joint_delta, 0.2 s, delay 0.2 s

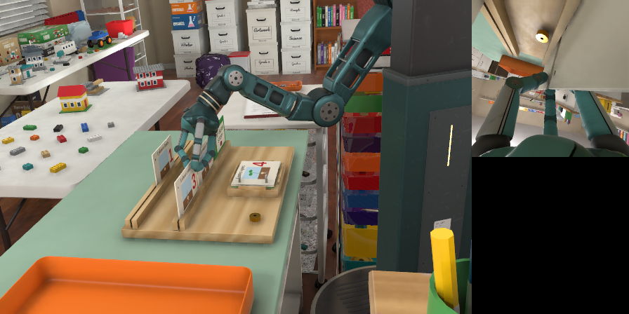R joints -88 30 93 12 -70 -127, -27 572 878, -67 31 -67, -52 -84 13, 4, tips 0 -14 153, 7 4 153, -8 5 153. Torso joints 576. Base. Camera -1093 686 1340, 90 -18 -39, -23 -97 -8

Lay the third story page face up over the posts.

R523480510577550510496t500503499i499499499m503498498 B500500500
